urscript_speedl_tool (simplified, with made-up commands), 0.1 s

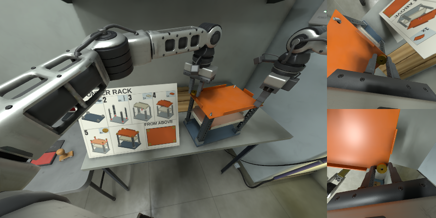R 384 279 334, 0 100 0, 79 -1 62, 37. L 137 279 397, 0 100 0, -74 0 67, 27. Base. Camera 508, 0 69 72, 100 0 0

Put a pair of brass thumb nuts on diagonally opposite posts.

right: speedl(in_tool([-0.001, 0.009, -0.005, 0.00, 0.01, -1.97]), a=5)
right: rq_move(170)
left: speedl(in_tool([0.003, -0.001, 0.000, -0.01, -0.01, -1.98]), a=5)
left: rq_move(158)
set_base([0.000, 0.000, 0.00])
